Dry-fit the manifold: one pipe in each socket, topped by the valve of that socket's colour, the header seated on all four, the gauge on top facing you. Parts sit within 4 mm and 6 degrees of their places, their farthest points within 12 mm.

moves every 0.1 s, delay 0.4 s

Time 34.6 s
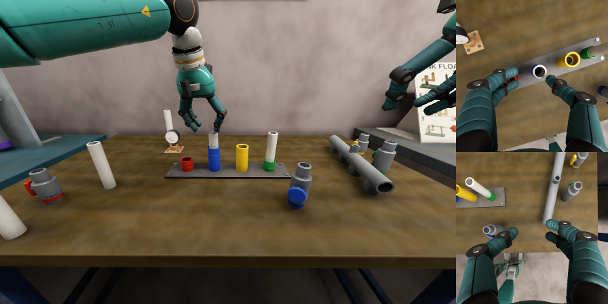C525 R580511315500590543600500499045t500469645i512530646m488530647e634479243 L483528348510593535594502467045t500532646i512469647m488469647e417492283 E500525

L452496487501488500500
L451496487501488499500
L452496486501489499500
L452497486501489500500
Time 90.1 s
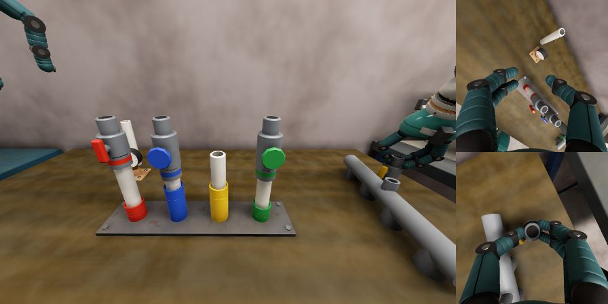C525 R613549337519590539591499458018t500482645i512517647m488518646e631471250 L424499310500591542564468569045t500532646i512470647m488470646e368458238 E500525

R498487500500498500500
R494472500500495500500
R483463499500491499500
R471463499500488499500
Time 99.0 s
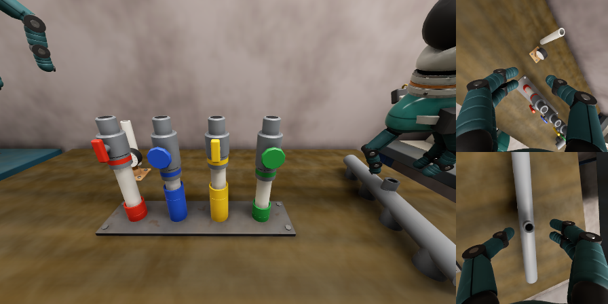C525 R587542314527595516594478474058t500462645i512537647m488537647e626466257 L424499310500591542564468569045t500532646i512470647m488470646e368458238 E500525

R500520500t500505500i500495500m500495500
R500527500i500495500m500495500e497510505
R500528500t500505500i500495500m500495500
R500524500t500505500i500495500m500495500
R500517500i500495500m500495500
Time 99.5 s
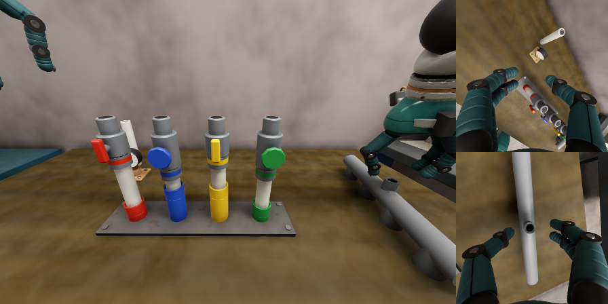C525 R587545314527595516594478474055t500464645i512535647m488536647e626468258 L424499310500591542564467569045t500532646i512470647m488470646e368458238 E500525

R500509500t500505500i500494500m500495500
Rt500505500i500494500m500495500
Ri500494500m500495500
Rt500504500i500498500m500495500
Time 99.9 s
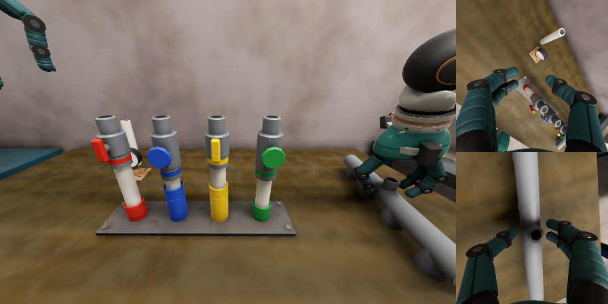C525 R587555314527595516594478474043t500469645i512529647m488530647e624472260 L424499310500591542564468569045t500532646i512470647m488470646e368458238 E500525

Rt500504500i500500499m500495500
Rt500499500m500498500
Rt500510497i500490497m500492498
Rt500520492i500482494m500484494
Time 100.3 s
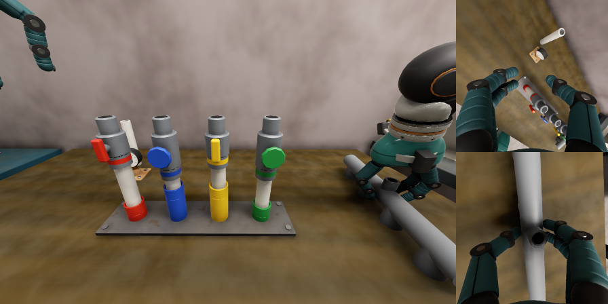C525 R587557314527595516594478474033t500474645i512524647m488524647e624473260 L424499310500591542564467569045t500532646i512470647m488470646e368458238 E500525

Rt500528487i500476492m500478491
hold
R499498500500499499500t500527488
R495488502500495499500
R489476504501490500500
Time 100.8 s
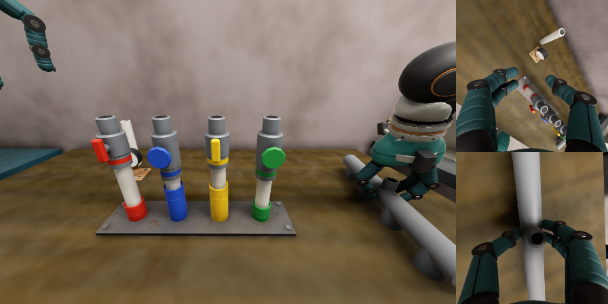C525 R587557314527595516594478474028t500477645i512522646m488521646e624473260 L424499310500591542564468569045t500532646i512470647m488470646e368458238 E500525

R482472507501485500500
R475476509500482500500
R471479512500481500500
R470481513500481500500
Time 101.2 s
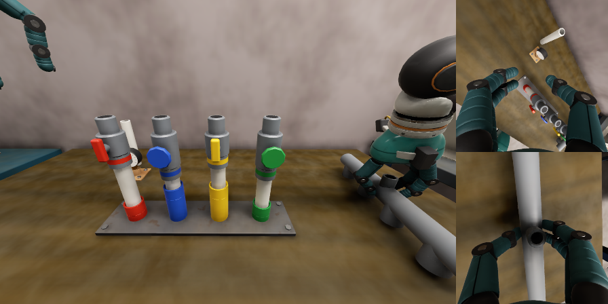C525 R585552315526595519596477481028t500477645i512522646m488521646e624470260 L424499310500591542564468569045t500532646i512470647m488470646e368458238 E500525

R470483512500481500500
R469483512500481500500e486493513
R470484512500481500500e486492513
R470484512500481500500
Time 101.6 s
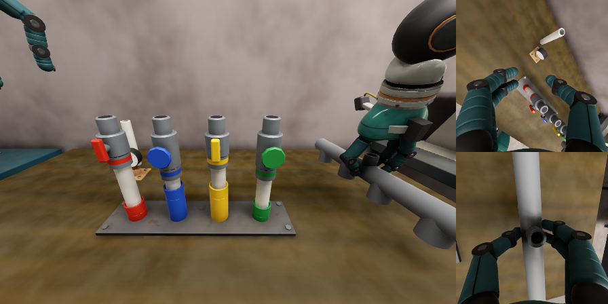C525 R573543319520595525597477508028t500477645i512522646m488521646e621468264 L424499310500591542564468569045t500532646i512470647m488470646e368458238 E500525

R469485511500481500500
R469482512501481500500
R469483509500481500500
R469482507500482500500
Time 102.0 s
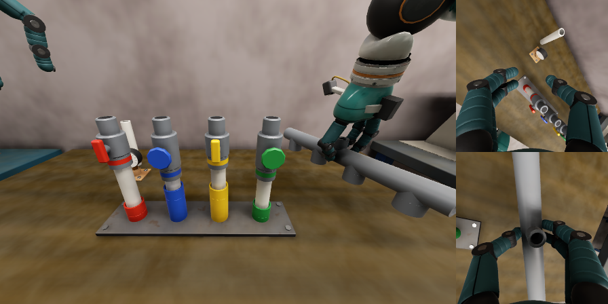C525 R559536325513595529591477536028t500477645i512522646m488521646e615465269 L424499310500591542564468570045t500532646i512470647m488470646e368458238 E500525

R468482505500481500500
R469482504500481500500
R469481501500481500500
R469480499500481500500
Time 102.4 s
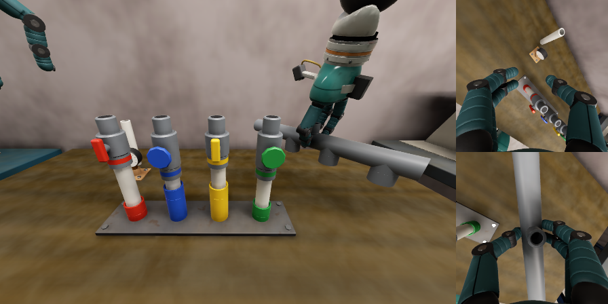C525 R545529329504595532577477560028t500477645i512522646m488521646e608463274 L424499310500591542564468569045t500532646i512470647m488470646e368458238 E500525

R469481496500481500500
R469481494500482501500
R470481492500481501500
R471481490500481500500e485490505
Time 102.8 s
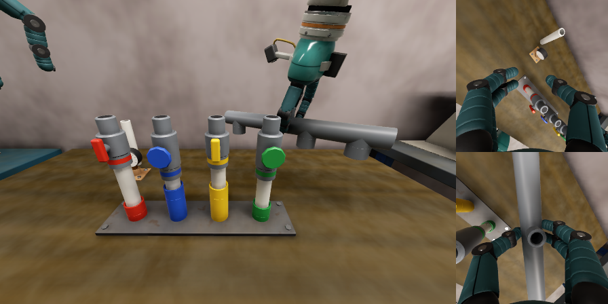C525 R532521330495595531556477579028t500477645i512522646m488521646e601461278 L424499310500591542564468569045t500532646i512470647m488470646e368458238 E500525

R471482487500481500500e485489505
R471481485500481500500
R473483483500482500500
R472479482500483500500
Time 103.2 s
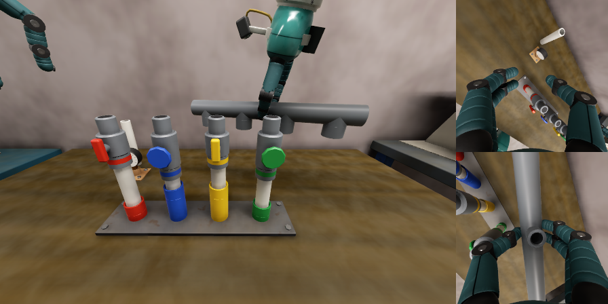C525 R518513326486595528532477592028t500477645i512522646m488521646e595458281 L424499310500591542564468569045t500532646i512470647m488470646e368458238 E500525

R467478477500489500500
R463477473
R462482473
R465489475
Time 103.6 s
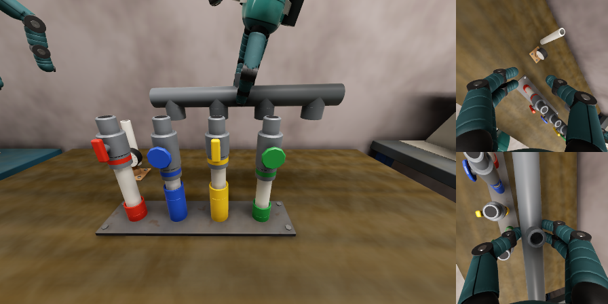C525 R505505319479595523506477597028t500477645i512522646m488521646e589454283 L424499310500591542564468569045t500532646i512470647m488470646e368458238 E500525

R479500485
R492508494499500500500
R500508499
hold
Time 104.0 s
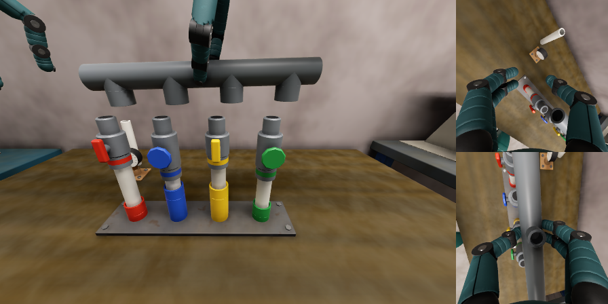C525 R489498308479595523502477597028t500477645i512522646m488521646e576449286 L424499310500591542564468569045t500532646i512470647m488470646e368458238 E500525

R500499500
hold
hold
hold
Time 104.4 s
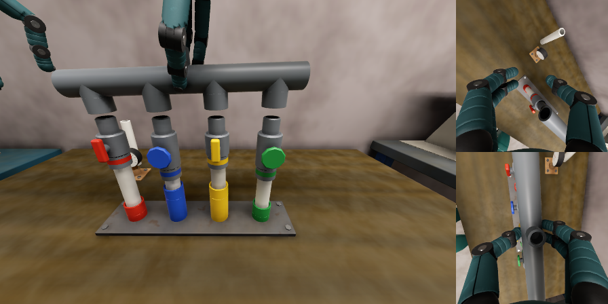C525 R487501307479595522502478597028t500477645i512522646m488521646e574450286 L424499310500591542564468569045t500532646i512470647m488470646e368458238 E500525

R501503500500500502500
R502506501499500503500
R502507501
R500507500
R499507499
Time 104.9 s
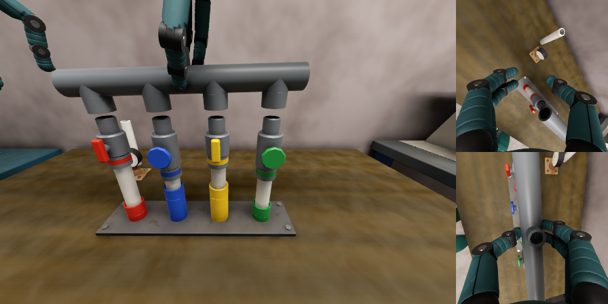C525 R487501307478595522502478597028t500477645i512522646m488521646e575451286 L424499310500591542564468569045t500532646i512470647m488470646e368458238 E500525

R500507499
R500507500
R500508500
R500507500
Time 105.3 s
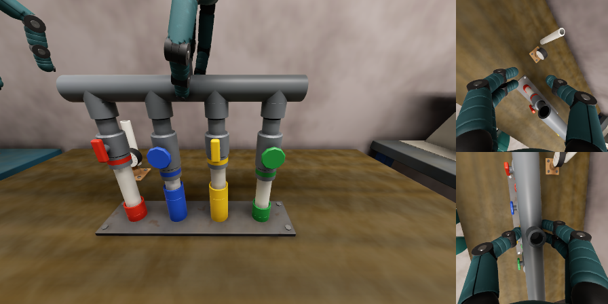C525 R488504307476595521503479598028t500477645i512522646m488521646e576453287 L424499310500591542564468569045t500532646i512470647m488470646e368458238 E500525

R500507499
R500508499
R500507499
R500506500
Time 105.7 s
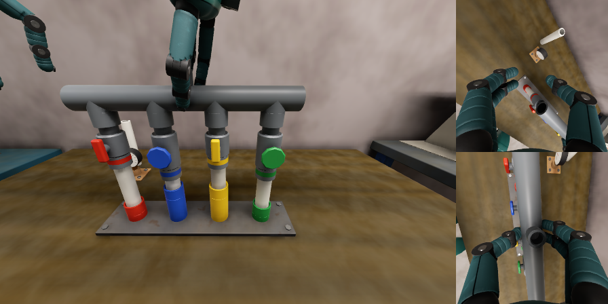C525 R488508307476595521503479598028t500477645i512522646m488521646e576455287 L424499310500591542564468569045t500532646i512470647m488470646e368458238 E500525

hold
Rt500526489i500477491m500479493
hold
R500506500t500520493i500482494m500484495
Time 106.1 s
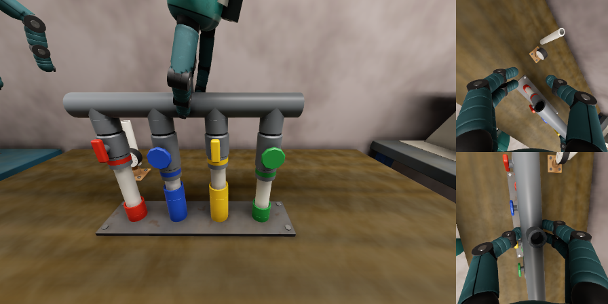C525 R487509307476595522503478598027t500478644i512522646m488522646e576456287 L424499310500591542564468569045t500532646i512470647m488470646e368458238 E500525

R500504500t500507498i500494499m500494499
R500502500t500499500i500501500m500501500
R500501500t500498500i500502500m500502500
Rt500497500i500503500m500503500
R500500500t500496500i500503500m500503500
Rt500493500i500506500m500506500
Rt500495501i500505500
Ri500503500
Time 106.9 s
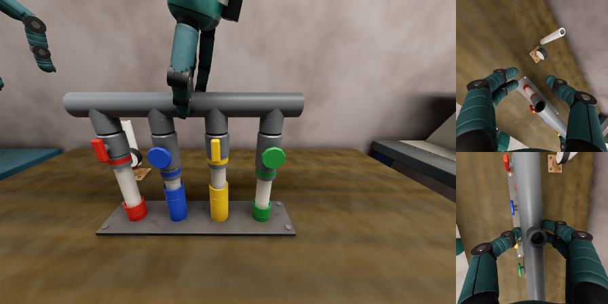C525 R488509307476595521503479598033t500475644i512525647m488524646e576456287 L424499310500591542564468569045t500532646i512470647m488470646e368458238 E500525

R500498501t500496501i500504500m500505500 L500502502499499500500
R501487501500501500500t500492500i500508500m500508500 L502509510497495497500
R504475500500502500500 L505518520494491494500
R520475496500506500500e517481492 L506524527492489492500
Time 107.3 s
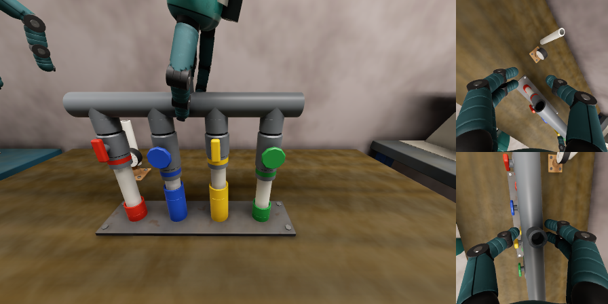C525 R488509307476595521503479598044t500469645i512530647m488529646e576456287 L424499310500591542564467569045t500532646i512470647m488470646e368458238 E500525

R537482492501509499500 L506526529492487492500
R547490489501511499500 L507525529492486493500
R549495488501511499500 L507525529491486493500
R550499489501512499500 L506526530491486494500
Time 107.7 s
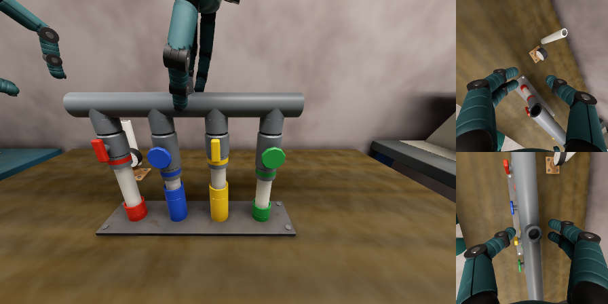C525 R489502306477595522505479598057t500462645i512537647m488536646e579450286 L426504316502593537556469577045t500532646i512470647m488470646e372464247 E500525

R549501491501512499500 L506527530491486494500
R550501493501511499500 L506528529491486495500
R550500496501511499500e539496470 L506528527491486495500
R551501499502511499500 L505530525490486496500
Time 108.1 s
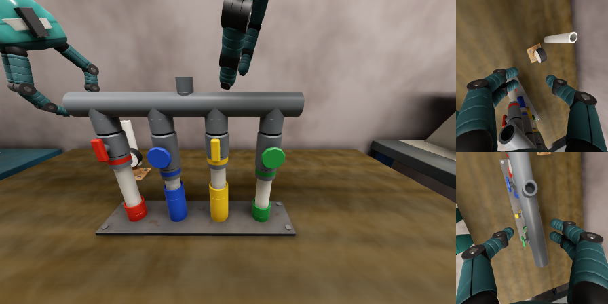C525 R509498302482594528521476595060t500461645i512538647m488537646e597447278 L428515329507597524535475590045t500532646i512470647m488470646e379473259 E500525

R549501502502511499500 L504529521491486496500
R549501507502511499500 L502526513494490497500
R549500511502511500500 L500520506496494499500
R547500513503511500500 L500511501498497500500
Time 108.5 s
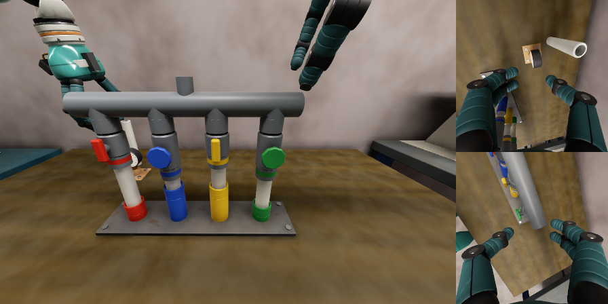C525 R531498300487594533537474589060t500461645i512538647m488537646e614446265 L431527341511599512513487598045t500532646i512470647m488470646e391480271 E500525

R546500515503511500500
R544500515503511500500
R539500513503509500500 L499500500
R527500510502506500500
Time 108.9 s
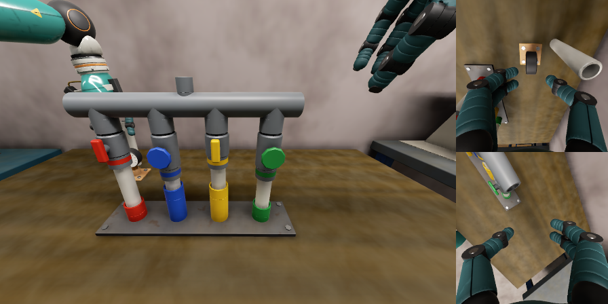C525 R553499303493592537551471581060t500461645i512538647m488537646e627448250 L432537346514599504500496600045t500532646i512470647m488470646e397484274 E500525

R517500507501504500500
R508501503
R503500501500501500500
hold
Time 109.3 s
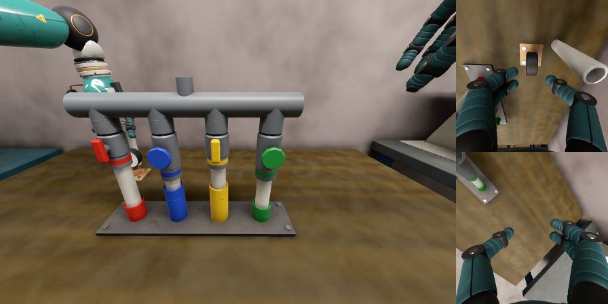C525 R572499309499591542562468571060t500461645i512538647m488537646e633448240 L432537346514599504499496600045t500532646i512470647m488470646e397484274 E500525

hold
R499500500 L500508500t500495500i500505500m500504501
L500517501t500494500
L500523500t500494500i500506500m500505500
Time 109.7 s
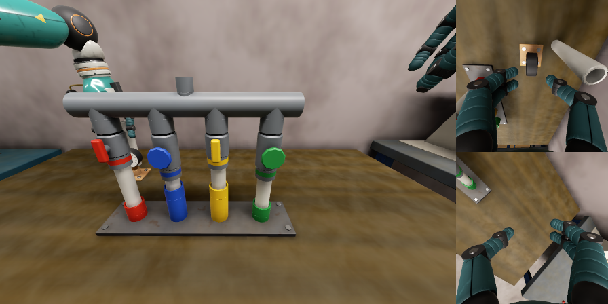C525 R575499310500591542564468569060t500461645i512538647m488537646e633448238 L432537346514599504499496600045t500532646i512470647m488470646e397484274 E500525

L501523500t500494500i500506500m500506500
L500520500t500494500i500506500m500506500
L500514500t500494500i500506500m500506500
L500507500t500494500i500506500m500506500
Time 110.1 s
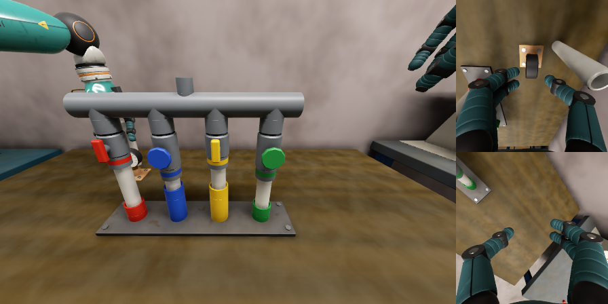C525 R575499310500591542564468569060t500461645i512538647m488537646e633448239 L432542346514599504499496600037t500527646i512474647m488473647e398486274 E500525

Lt500494500i500506500m500506500
L500500500t500499500i500501500m500506500
Lt500494497i500505498m500505498
Lt500483492i500513495m500512495
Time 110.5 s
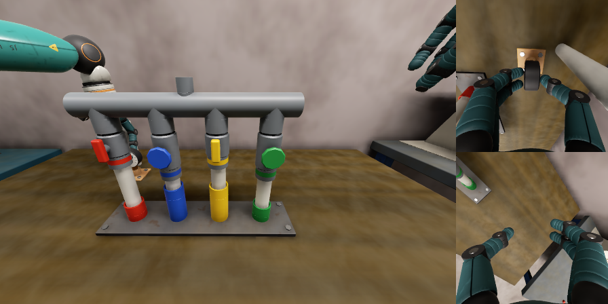C525 R575499310500591542564468569060t500461645i512538647m488537646e633448239 L432550346514599504499496600023t500520646i512480647m488479647e398489274 E500525

Lt500473486i500520491m500519491
Lt500471485i500522490m500521490
Lm500521491
Lt500473486
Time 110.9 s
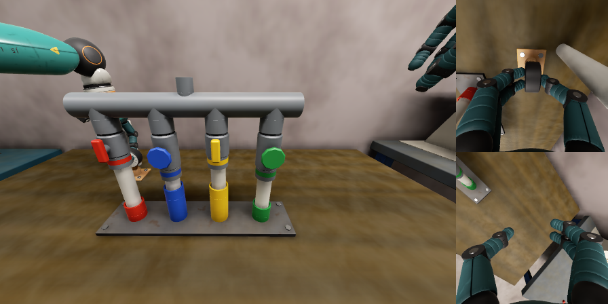C525 R575499310500591542564468569060t500461645i512538647m488537646e633448239 L432550346514599504499496600019t500519646i512482647m488482647e398489274 E500525

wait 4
L501499501
hold
hold
hold
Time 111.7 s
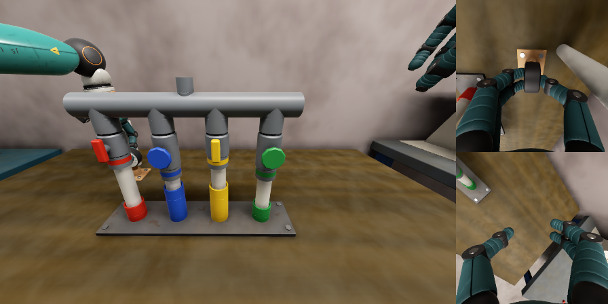C525 R575499310500591542564468569060t500461645i512538647m488537646e633448239 L432550346514599504499496600017t500517645i512483646m488483646e398489274 E500525

L501484500
L503468499
L513457497
L524455493
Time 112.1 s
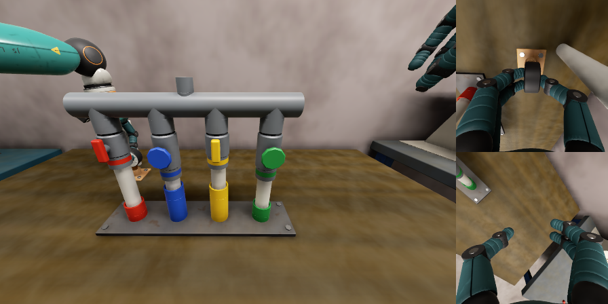C525 R575499310500591542564468569060t500461645i512538647m488537646e633448239 L432550346514599504499496600017t500517645i512483646m488483646e399489274 E500525

L532455491
L535457490500501500500
L536459489
L536459487
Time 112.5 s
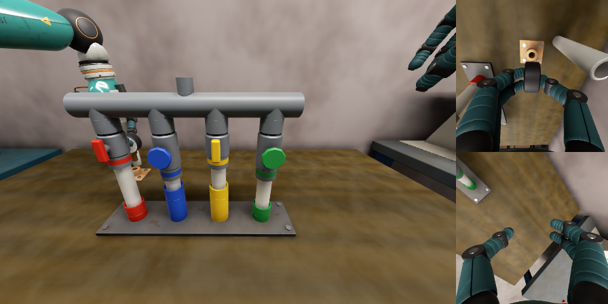C525 R575499310500591542564468569060t500461645i512538647m488537646e633448239 L438533344514599504499496600017t500517645i512483646m488483646e398482275 E500525

L535460483
L534461479
L532462476500501500500e509478505
Re499496499 L531463473e507473503
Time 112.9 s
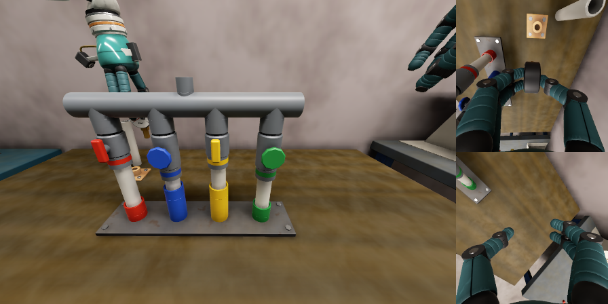C525 R575499310500591542564468569060t500461645i512538647m488537646e633448239 L453515339513599504500496600017t500517645i512483646m488483646e402475279 E500525

L529464470e506469501
L529464468e507469500
L528465466499501499500e508468499
L528467465e509469498
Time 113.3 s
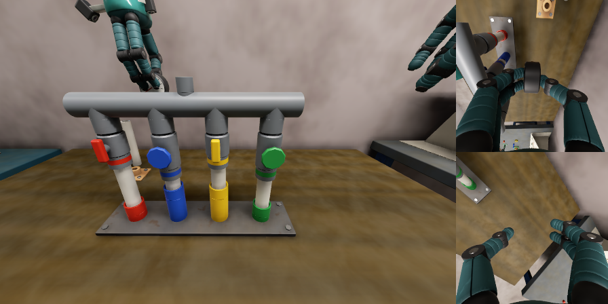C525 R575499310500591542564468569060t500461645i512538647m488537646e633447238 L467499329513599504501496600017t500517645i512483646m488483646e406465281 E500525

L527472466e511476499
L525479468500501500500
L516495479
L507508491
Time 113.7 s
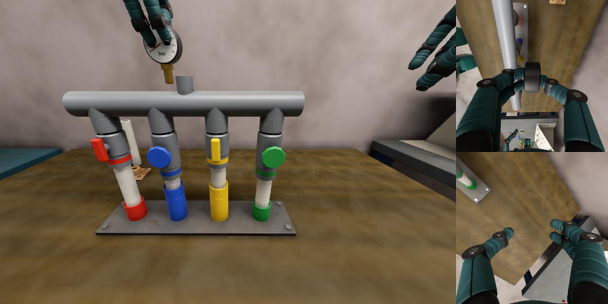C525 R575498310500591542564468569060t500461645i512538647m488537646e633447238 L479484314513599503502496600017t500517645i512483646m488483646e409451280 E500525

L501508499
hold
hold
hold
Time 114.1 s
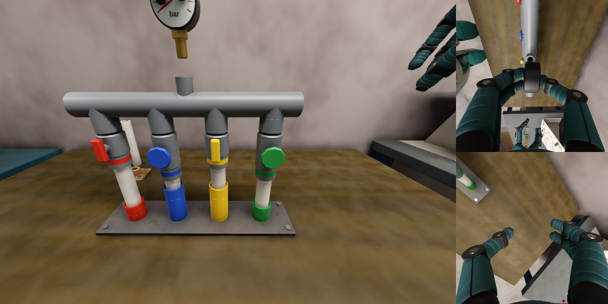C525 R575499310500591542564468569060t500461645i512538647m488537646e633447238 L487481305513599503503496600017t500517645i512483646m488483646e413448281 E500525

L500505500498499500500
L499509500497498501500
L499510500
L500508500
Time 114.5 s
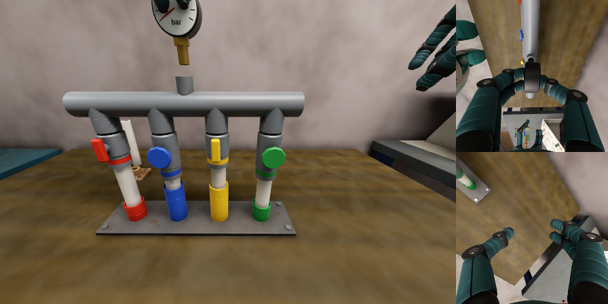C525 R575498310500591542564468569060t500461645i512538647m488537646e633447238 L487481305513599503503496600017t500517645i512483646m488483646e412448281 E500525

L500508500
L500508500
L500510500
L500512501t500474487i500522490m500522490
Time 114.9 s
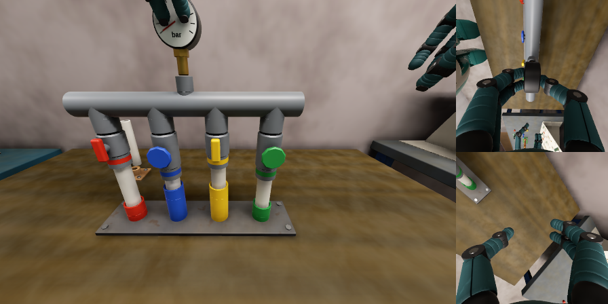C525 R575498310500591542564468569060t500461645i512538647m488537646e633447238 L487485305512599501501499600017t500517645i512483646m488483646e412450281 E500525

L500515501
L499516500
L499518500
L499518501
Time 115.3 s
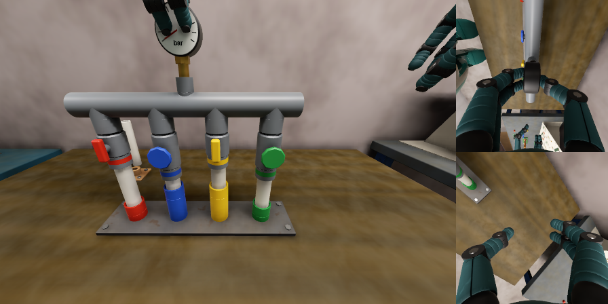C525 R575499310500591542564468569060t500461645i512538647m488537646e633447239 L487487305513599501501498600017t500517644i512483646m488483646e412451282 E500525

hold
Lt500474487i500522492m500521492
hold
hold
